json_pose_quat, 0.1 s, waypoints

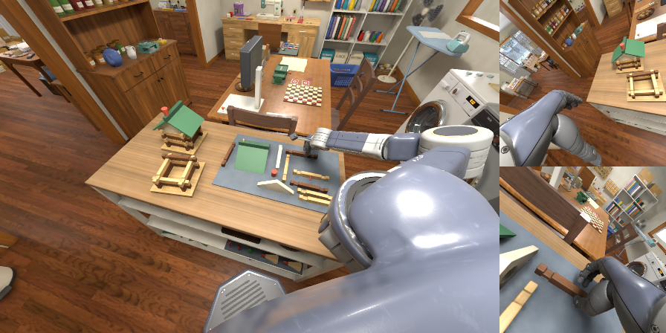R 472 -557 44, 5 -5 -100, 72 -69 7, 23, tips 14 28 124, 24 66 125, 6 66 125, -10 40 66, -22 39 59. L 465 305 428, 0 0 -100, -100 0 0, 96, tips 15 12 123, 21 -106 124, 4 -106 125, -13 -107 122, -28 -104 102. Base. Head -28 51. Camera 100 -37 646, 55 -30 -78, -47 -88 0
{"right": {"position": [0.472, -0.557, 0.044], "rotation": [0.035, 0.918, 0.395, 0.013], "gripper": 0.023, "thumb": [0.014, 0.028, 0.124], "index": [0.024, 0.066, 0.125], "middle": [0.006, 0.066, 0.125], "ring": [-0.010, 0.040, 0.066], "little": [-0.022, 0.039, 0.059]}, "left": {"position": [0.465, 0.305, 0.428], "rotation": [0.001, 0.707, -0.707, 0.000], "gripper": 0.096, "thumb": [0.015, 0.012, 0.123], "index": [0.021, -0.106, 0.124], "middle": [0.004, -0.106, 0.125], "ring": [-0.013, -0.107, 0.122], "little": [-0.028, -0.104, 0.102]}, "base": [0.000, 0.000, 0.000], "head": [-0.493, 0.895]}

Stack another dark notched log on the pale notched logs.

{"right": {"position": [0.473, -0.557, 0.034], "rotation": [0.031, 0.917, 0.398, 0.015], "thumb": [0.015, 0.028, 0.125], "ring": [-0.010, 0.041, 0.064], "little": [-0.021, 0.040, 0.060]}, "base": [0.000, 0.000, 0.001], "head": [-0.491, 0.893]}
